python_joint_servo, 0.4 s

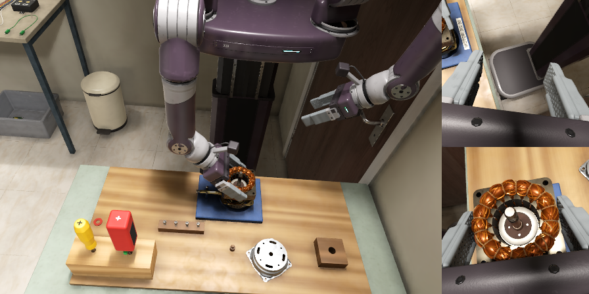R joints 0 54 64 62 90 46 0, 353 -30 107, 1 72 -70, 100 0 0, 91. L joints 23 38 28 122 47 38 -9, 225 150 267, -31 -62 -72, -90 44 0, 72. Torso joints 971. Base. Camera 867 -122 800, -68 4 -73, -2 100 7
right.servo_j([0.003, 0.935, 1.118, 1.081, 1.571, 0.798, 0.000])
right.gripper.move(0.091)
left.servo_j([0.405, 0.669, 0.487, 2.134, 0.820, 0.664, -0.151])
left.gripper.move(0.072)
torso.move(0.971)
base.move(0.000, 0.000, 0.000)

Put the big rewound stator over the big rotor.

right.servo_j([0.009, 0.971, 1.111, 1.055, 1.569, 0.801, -0.004])
right.gripper.move(0.081)
left.servo_j([0.406, 0.670, 0.488, 2.134, 0.821, 0.663, -0.153])
